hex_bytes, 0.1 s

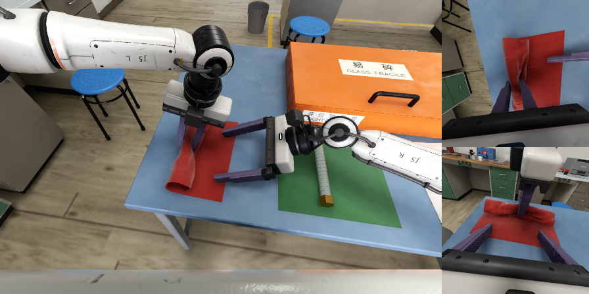R 8 441 288, -86 49 12, 14 0 99, 127. L -85 427 315, -27 96 4, 95 27 -14, 25. Base. Head 0 55. Camera 459, 0 82 57, 100 0 0

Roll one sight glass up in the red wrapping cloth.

8008008008008008000248007E38058987FF801D9F800800800800800
